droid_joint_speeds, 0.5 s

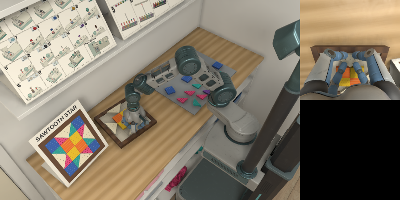R joints 13 -61 36 96 0 48 11, 503 277 48, 0 0 -100, 80 60 0, 29, tips 0 -22 157, 22 0 157, 0 26 158, -25 0 158. Torso joints 530. Base. Camera -102 852 1229, 43 -49 -76, -76 -65 -1

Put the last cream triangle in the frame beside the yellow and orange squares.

[0.00, 0.00, 0.00, 0.00, 0.00, 0.00, 0.00, 0.76, 0.000, -0.008, 0.002, 0.010, 0.000, 0.003, 0.000, 0.010, 0.001, -0.010, 0.000, 0.002, 0.000, 0.000, 0.000, 0.000]
